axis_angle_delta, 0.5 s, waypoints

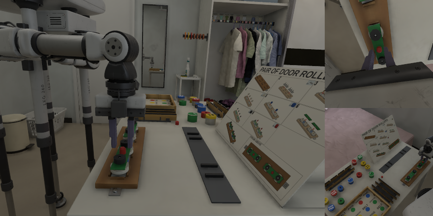R 601 -392 70, 0 0 -100, 96 27 0, 28. Base. Camera 792 -794 274, -22 94 -25, 97 23 4

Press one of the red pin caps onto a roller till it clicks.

position: 0.0 0.0 0.1; rotation: 0.30 0.95 0.02 0.2; gripper: 0.0
base: -0.1 0.0 0.0
